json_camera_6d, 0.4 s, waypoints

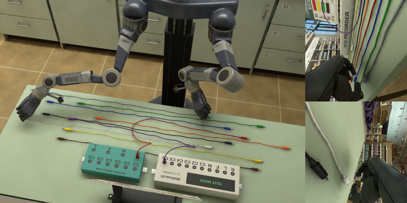R -659 66 1696, -71 35 61, -19 74 -64, 9, tips 17 29 106, 17 64 108, 6 43 74, -10 41 66, -21 40 59. L 283 65 1709, 68 56 47, 17 -74 65, 10, tips 17 -30 106, 18 -65 108, 7 -44 74, -10 -40 66, -22 -39 60. Base. Camera 1427, 1 -61 -80
{"right": {"position": [-0.659, 0.066, 1.696], "rotation": [0.680, 0.571, 0.460, -0.187, 0.742, -0.644], "gripper": 0.009, "thumb": [0.017, 0.029, 0.106], "index": [0.017, 0.064, 0.108], "middle": [0.006, 0.043, 0.074], "ring": [-0.010, 0.041, 0.066], "little": [-0.021, 0.040, 0.059]}, "left": {"position": [0.283, 0.065, 1.709], "rotation": [-0.711, 0.362, 0.603, 0.169, -0.745, 0.646], "gripper": 0.010, "thumb": [0.017, -0.030, 0.106], "index": [0.018, -0.065, 0.108], "middle": [0.007, -0.044, 0.074], "ring": [-0.010, -0.040, 0.066], "little": [-0.022, -0.039, 0.060]}, "base": [0.000, 0.000, 0.000]}

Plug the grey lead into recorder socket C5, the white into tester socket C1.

{"right": {"position": [-0.659, 0.076, 1.709], "rotation": [0.682, 0.565, 0.464, -0.179, 0.744, -0.644], "gripper": 0.004, "thumb": [0.018, 0.033, 0.104], "index": [0.018, 0.060, 0.106], "middle": [0.006, 0.043, 0.074], "ring": [-0.010, 0.041, 0.065], "little": [-0.021, 0.040, 0.059]}, "left": {"position": [0.283, 0.072, 1.721], "rotation": [-0.709, 0.352, 0.611, 0.186, -0.743, 0.643], "gripper": 0.004, "thumb": [0.017, -0.034, 0.104], "index": [0.018, -0.061, 0.106], "middle": [0.007, -0.044, 0.074], "ring": [-0.010, -0.040, 0.066], "little": [-0.021, -0.039, 0.059]}, "base": [0.000, 0.000, 0.000]}
